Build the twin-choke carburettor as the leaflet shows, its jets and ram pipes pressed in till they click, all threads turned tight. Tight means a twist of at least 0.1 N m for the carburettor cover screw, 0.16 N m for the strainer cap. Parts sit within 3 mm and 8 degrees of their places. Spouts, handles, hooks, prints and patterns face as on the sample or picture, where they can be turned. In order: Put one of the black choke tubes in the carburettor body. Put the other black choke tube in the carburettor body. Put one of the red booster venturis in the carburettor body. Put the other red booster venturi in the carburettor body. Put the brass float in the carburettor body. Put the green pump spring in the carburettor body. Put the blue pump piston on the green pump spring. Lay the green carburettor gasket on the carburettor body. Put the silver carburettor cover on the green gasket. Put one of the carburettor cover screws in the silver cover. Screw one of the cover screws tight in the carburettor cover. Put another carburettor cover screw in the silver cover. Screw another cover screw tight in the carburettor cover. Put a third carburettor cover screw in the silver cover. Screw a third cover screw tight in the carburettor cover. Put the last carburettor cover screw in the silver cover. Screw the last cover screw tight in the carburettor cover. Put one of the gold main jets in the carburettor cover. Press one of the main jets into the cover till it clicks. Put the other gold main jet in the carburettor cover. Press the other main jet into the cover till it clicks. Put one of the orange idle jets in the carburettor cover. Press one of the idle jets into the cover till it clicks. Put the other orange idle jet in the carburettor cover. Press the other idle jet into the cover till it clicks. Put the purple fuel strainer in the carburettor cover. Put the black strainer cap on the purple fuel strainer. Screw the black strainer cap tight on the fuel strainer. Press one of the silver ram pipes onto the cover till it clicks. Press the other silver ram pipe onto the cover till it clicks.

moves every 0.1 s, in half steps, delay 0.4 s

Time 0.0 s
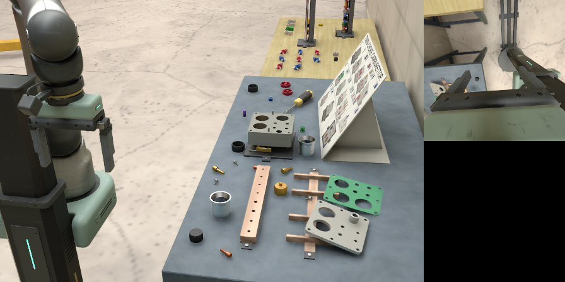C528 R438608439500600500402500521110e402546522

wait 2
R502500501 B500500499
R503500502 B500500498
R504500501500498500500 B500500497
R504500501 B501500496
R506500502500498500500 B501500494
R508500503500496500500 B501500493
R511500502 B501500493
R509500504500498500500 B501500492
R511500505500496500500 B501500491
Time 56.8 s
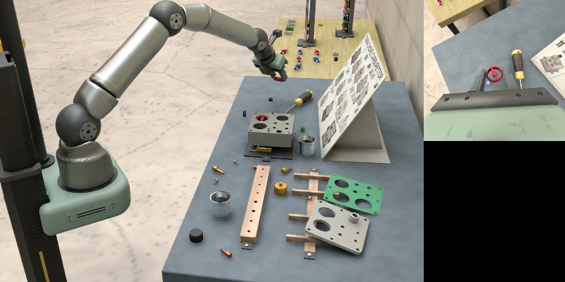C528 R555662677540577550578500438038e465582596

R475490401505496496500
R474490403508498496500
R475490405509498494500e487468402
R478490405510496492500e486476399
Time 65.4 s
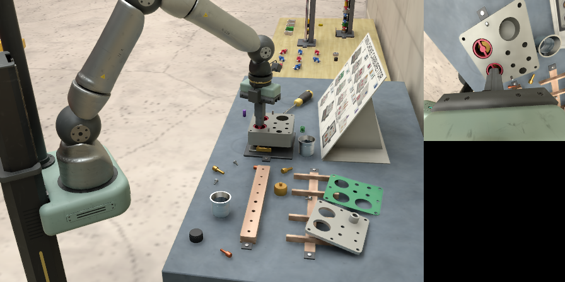C528 R530663588499600500585501447000e455560564

R509512441500466500500e508500467
R510512439500466500500
R510512439500466500500
R509512441500466500500
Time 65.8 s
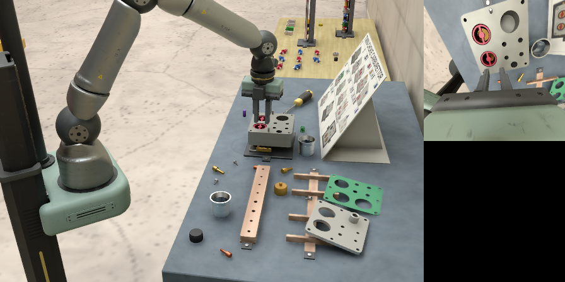C528 R531659580499600500595501468022e454558560

R510512439500466500500
R510512439500466500500
R510512439500466500500
R510512439500466500500
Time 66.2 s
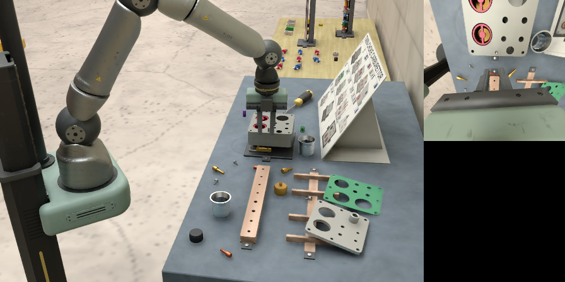C528 R533662567500600500600501494022e455558553

R510512439500466500500
R509512441500466500500
R509512441500466500500
R509512441500466500500
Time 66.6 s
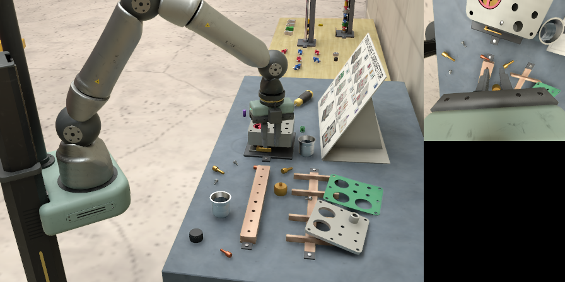C528 R535664555499600500599501517022e457559547

R510512439500466500500
R509512441498466499500
R507514447498470499500e508512464
R505520467500480500500e509512472
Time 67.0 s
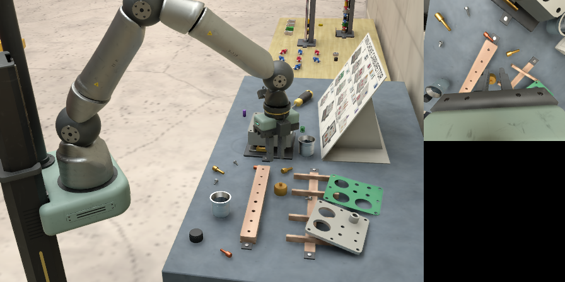C528 R537667540499600500589501545022e459561541

R503522485
R501514498500498500500
hold
R498500499
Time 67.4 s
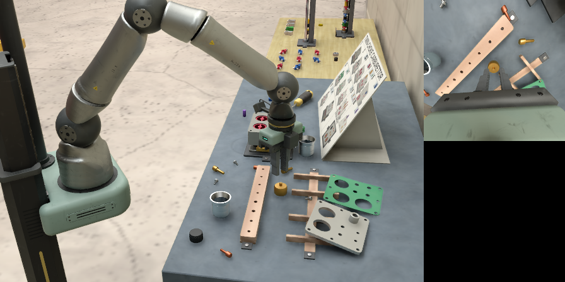C528 R538670529500600500577501563022e461564533

hold
hold
hold
R503512499
R504522498
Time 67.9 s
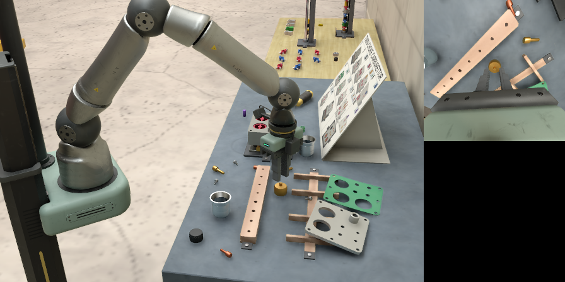C528 R538673527500600500575500566022e463565532

R503522499
R500516500
R500514500
R500512500
hold
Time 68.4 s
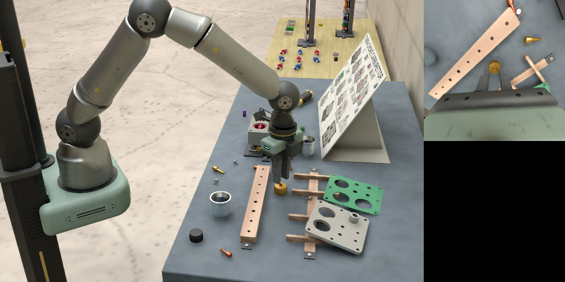C528 R539675526500600500575500566022e464566531

R500502500
R500502500500500500478
hold
hold
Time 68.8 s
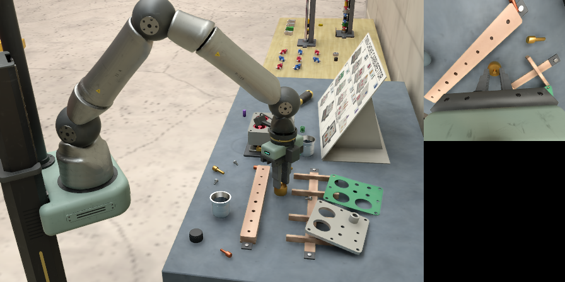C528 R539678526499600500575500566022e466567531

hold
hold
hold
R500486500
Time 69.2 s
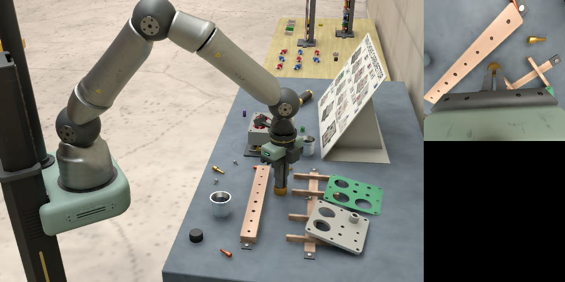C528 R539679526500600500575500566006e466567531

R500468500
R500442500500496500500
R501424506500494500500
R503420528500492500500
R505434557500490500500
R510460582500490500500
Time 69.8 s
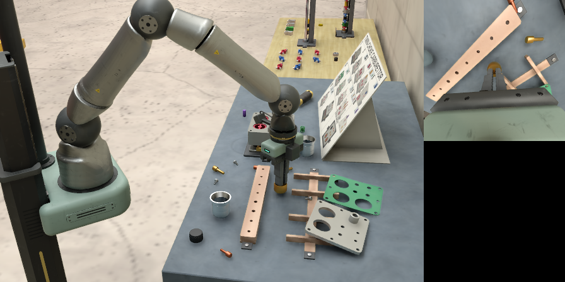C528 R539675526500600500575500566006e464566532

R513484596500492500500
R511496602500492500500
R512496603500492500500
R514494601500492500500e520510528
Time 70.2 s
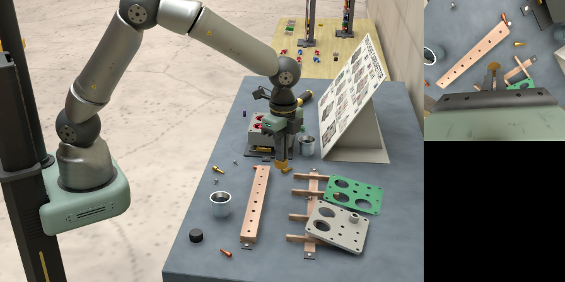C528 R539659533500600500571500571006e458561535

R511496602500490500500
R511496602500490500500
R512496603501492498500
R511496602502492501500
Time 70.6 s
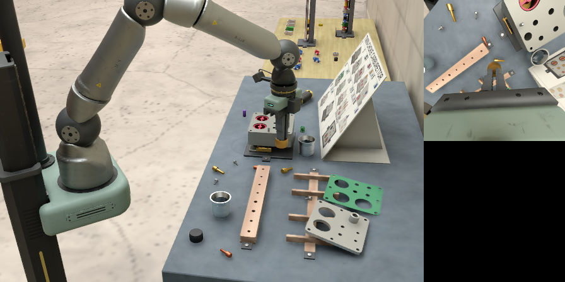C528 R542657554500600500566500575006e460562543

R511494602500492500500
R511496594500492500500
R510500582501494498500
R507510551501496498500
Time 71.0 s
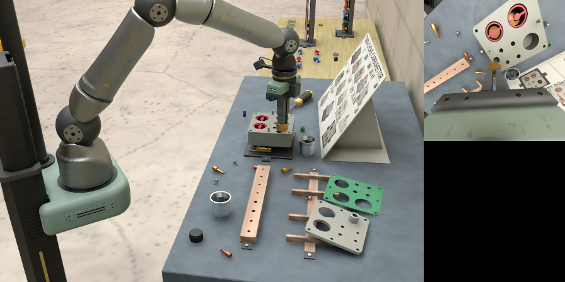C528 R545656577500600499561500580006e465565551

R503520524
R501514506
hold
hold
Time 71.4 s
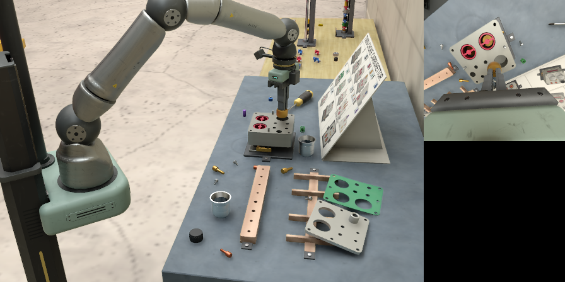C528 R548655598500600500556500583006e470570560

hold
R501502498
R501506498
R501510498
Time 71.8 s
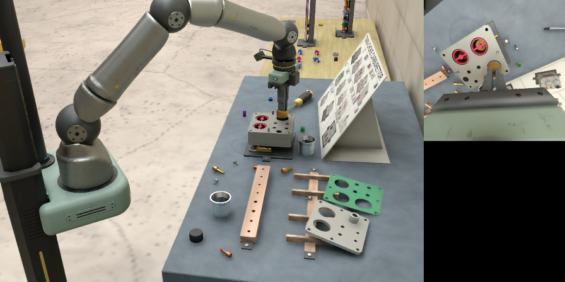C528 R548658601500600500555500583006e471571562

R501512498
R500514500
R500516500
R500518500
R500518500
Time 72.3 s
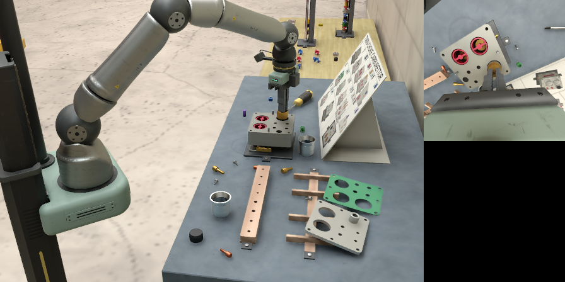C528 R549659600500600500555500583006e472572562

R500518500
R500518500
R500520500
R499518502
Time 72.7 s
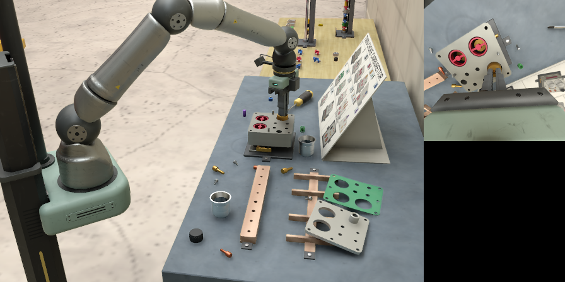C528 R549662600500600500555500583006e473573562

R499510502
hold
R500500500
hold
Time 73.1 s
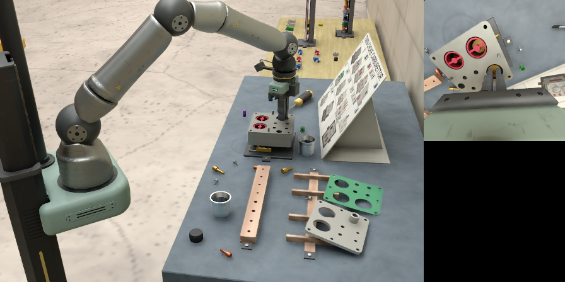C528 R549667600500600500555500583006e474574562

R500500500500500500510
R500500500500500500504
hold
hold
hold
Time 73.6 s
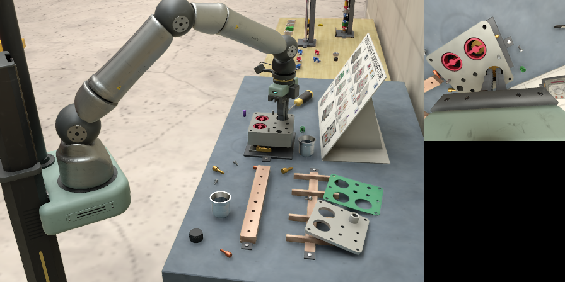C528 R549668600500600500555500583006e474574562

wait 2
R500484500
R505470503e499498494
R530472523
R557486544
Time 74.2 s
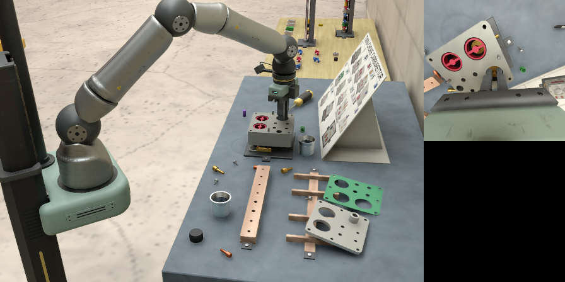C528 R549668600500600500555500583010e474574562

R573498559
R576510559500500500518
R552544540
R525570520
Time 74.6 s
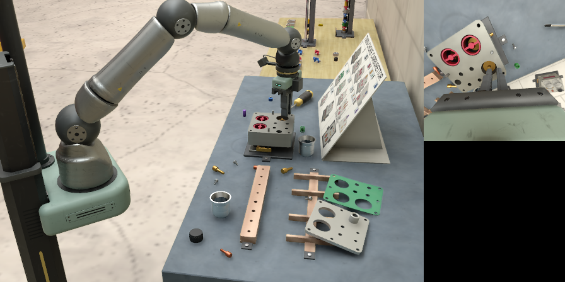C528 R553663604500600500555500583010e475576563

R510562507
R503542502
R500518500
R500504500500500500500
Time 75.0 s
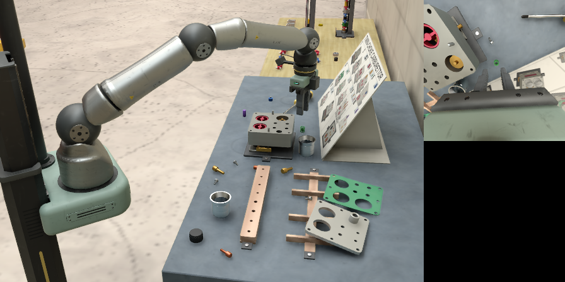C528 R566669614500600500555500583028e486594573

hold
R498500499
hold
hold
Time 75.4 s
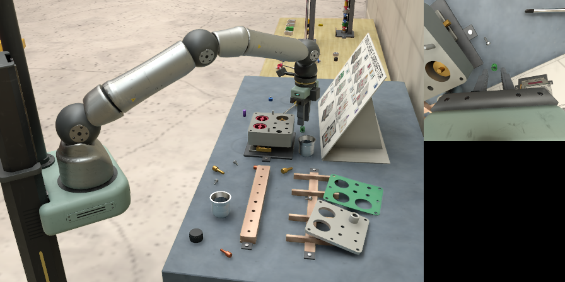C528 R567676614500600500555500583028e488599574

R500512500
R499524502
R499524502
R500516500
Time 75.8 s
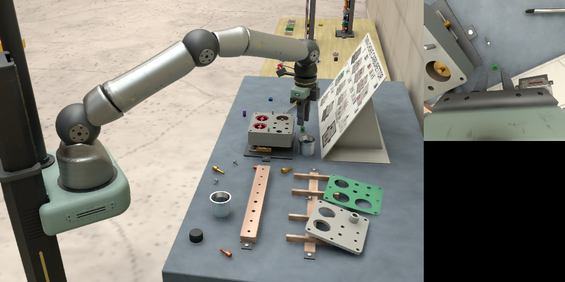C528 R567676614500600500555500583028e488599574

R500508500
R500504500
hold
R500500500500500500482
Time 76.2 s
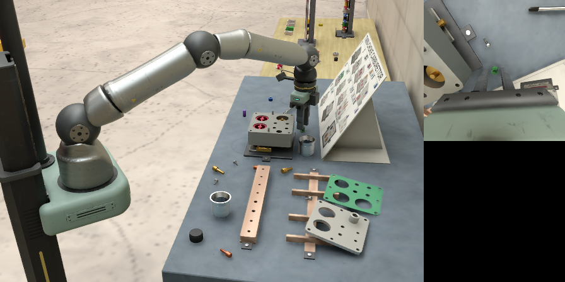C528 R567681615500600500555500583028e489600574

hold
hold
hold
hold
R500500500500500500496
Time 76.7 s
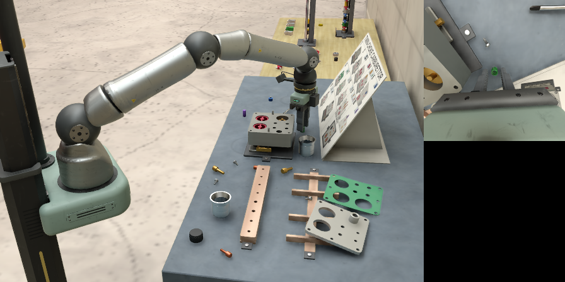C528 R567682615500600500555500583025e489600574

R500500500500500500505
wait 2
R500486500
R500470500
R500446500
R498426496
R487420479
R476424460e474438463
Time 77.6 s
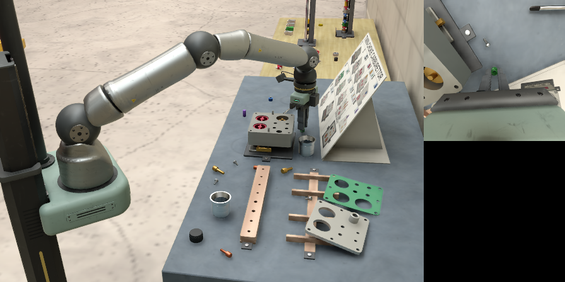C528 R567680615500600500555500583014e489600574

R463446441e465426448
R454468425
R448478416
R448480416
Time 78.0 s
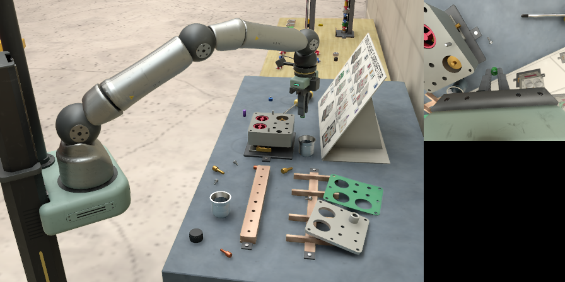C528 R566668614500600500555500583014e486593573

R448482416
R450486420
R460502434
R473522455
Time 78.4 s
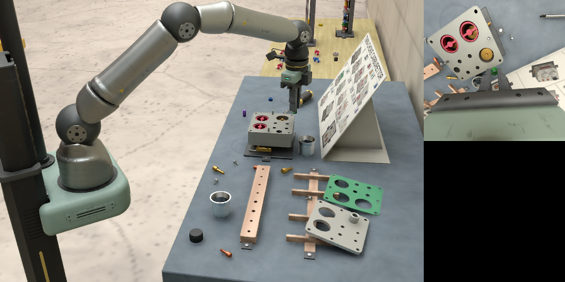C528 R556657597500600500555500583014e476576561

R486532478
R496528492
R500518500
hold
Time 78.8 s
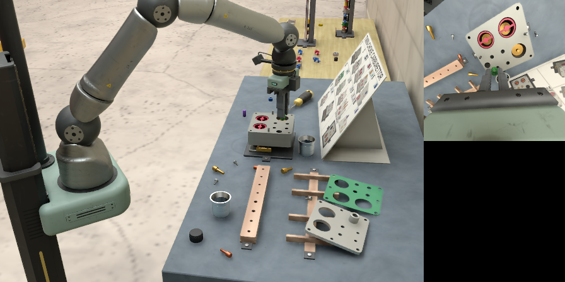C528 R545655581500600500555500583014e465565552

hold
hold
R502502501
R502506501
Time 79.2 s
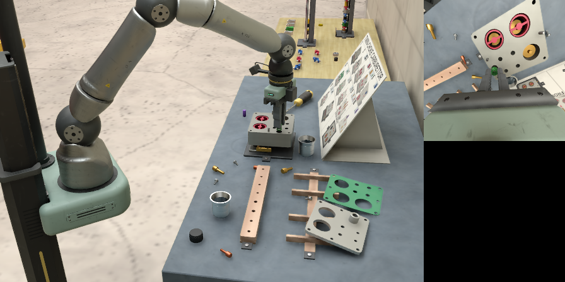C528 R543661578500600500555500583014e465565551

R501508498
R500508500
R500510500
R500510500
hold
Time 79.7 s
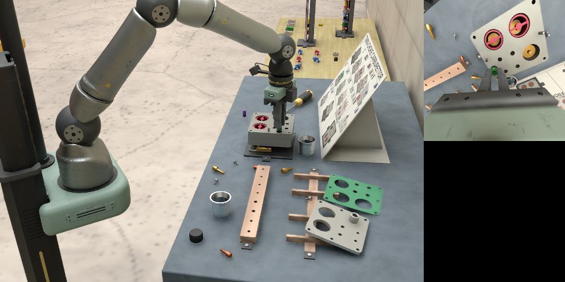C528 R543661578500600500555500583014e465565551

hold
hold
R500504500
R500508500
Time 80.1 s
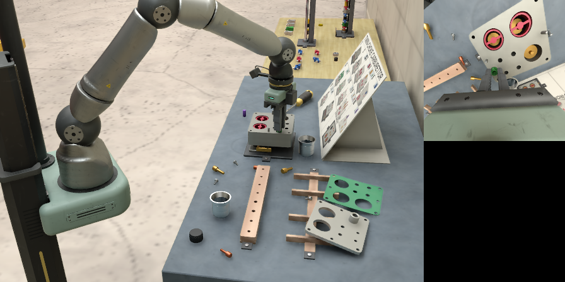C528 R543663578500600500555500583014e466566551

R500508500
R500506500500500500510
R500502500500500500506
hold
hold
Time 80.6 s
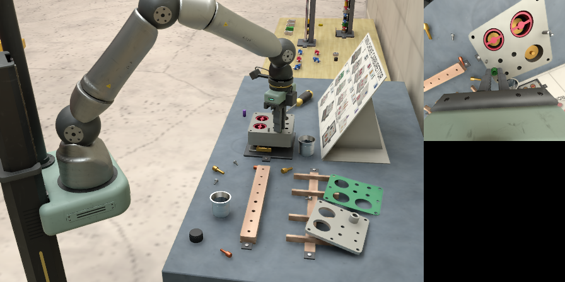C528 R543664578500600500555500583014e466566551

hold
hold
R500486500500498500500
R499468502501496498500
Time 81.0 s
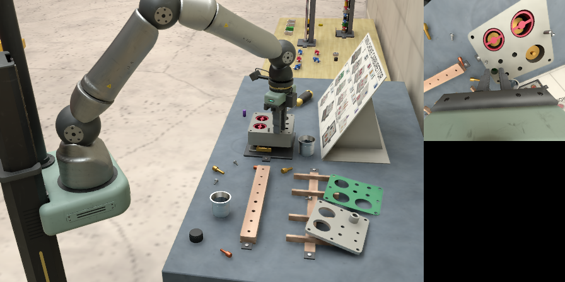C528 R543665578500600500555500583020e467566551

R499448504502486497500
R501438513503476495500e480484487
R504458541504470493500
R504488573504468493500
R505510595506466492500
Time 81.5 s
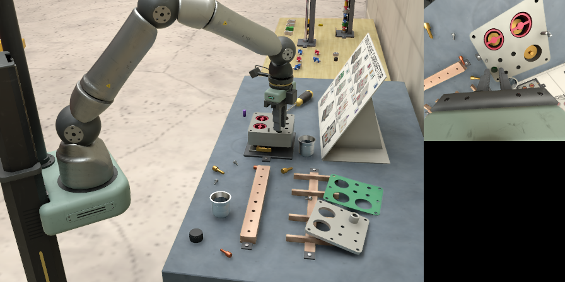C528 R543661578500600500554500584020e465565551

R504520602504466491500
R504524604504466491500
R505524607505466489500
R504524604503466488500
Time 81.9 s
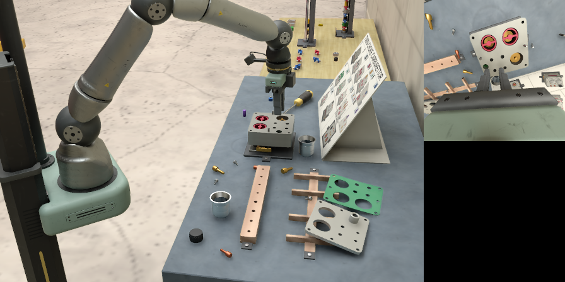C528 R544653587505600504535495594020e463563551

R503522606502464489500
R503522606502464489500
R504524604503466488500
R504524604502468487500e523540545
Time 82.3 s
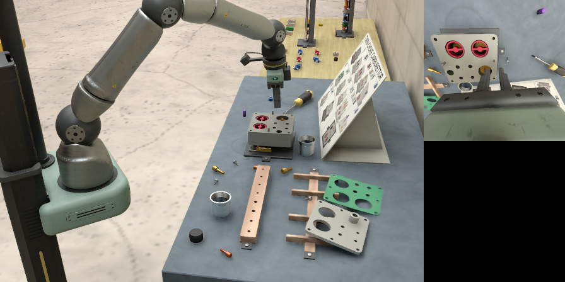C528 R545658610510599509509490599020e468568559

R504522604500468486500
R504522604500466486500
R503522606500466486500
R504522604500466486500
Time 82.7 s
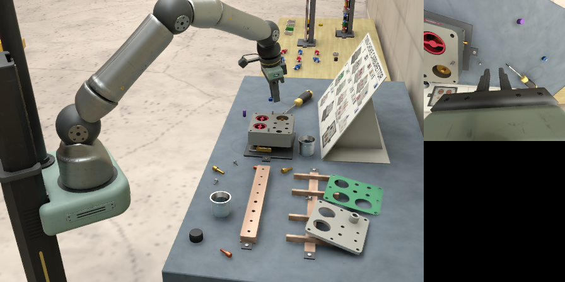C528 R546663633515598514481489598020e473575569

R502522603500468486500
R504520594500470486500
R504520580499474487500
R502522550500484493500
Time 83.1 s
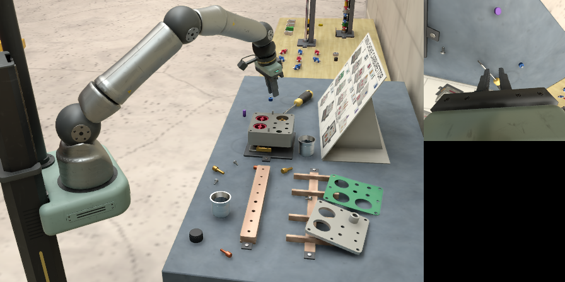C528 R548668657521596518456493589020e477586581

R501524523
R501514506
R501504503501500498500
R500500500
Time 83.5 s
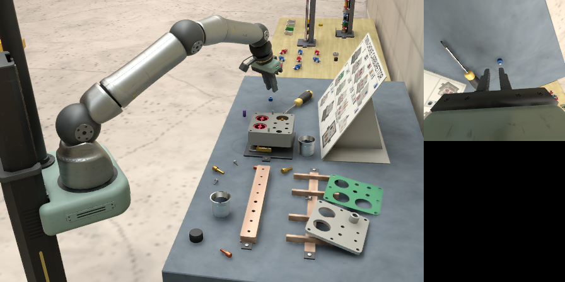C528 R549672677526594523436499577020e479598595

hold
R501502498
R499512502
R498522503
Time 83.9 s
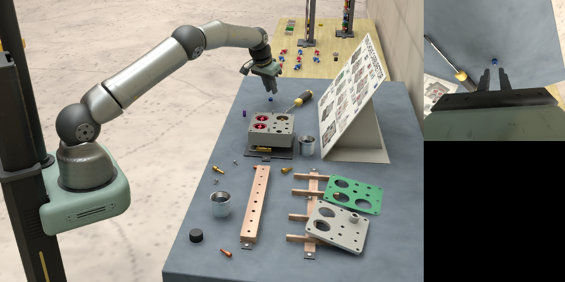C528 R549676680527593524434500575020e479602597

R498520503
R500512500
R500510500
R500510500
